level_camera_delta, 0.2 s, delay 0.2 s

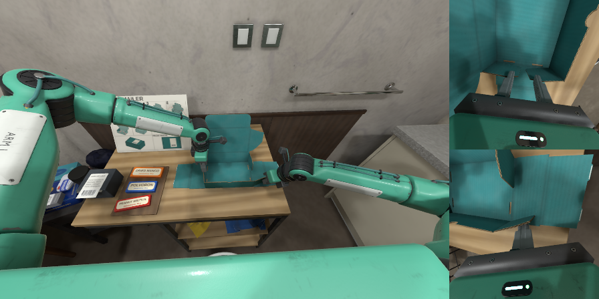R 185 596 346, -33 91 27, 92 25 29, 0. L -94 566 412, 0 100 -3, 0 -3 -100, 40. Base. Camera 647, 0 74 67, 100 0 0

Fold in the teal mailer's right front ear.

R458493543489509495500 L498518502499500500503 B500500500
